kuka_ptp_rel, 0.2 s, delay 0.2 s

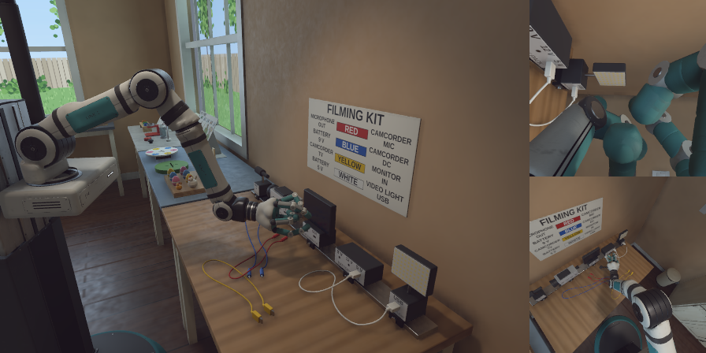R joints 3 59 100 18 -66 49, 802 -102 189, 95 -32 -7, -22 -79 58, 26, tips 0 22 111, 26 -8 108, 10 15 147, 15 -18 83, -18 -5 147. Torso joints 738. Base. Camera 625 -966 649, 6 94 -34, 100 -7 -2

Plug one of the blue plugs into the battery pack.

PTP_REL {A1 -0.82, A2 0.02, A3 0.21, A4 2.36, A5 -0.19, A6 1.25}
GRIP(29.7)
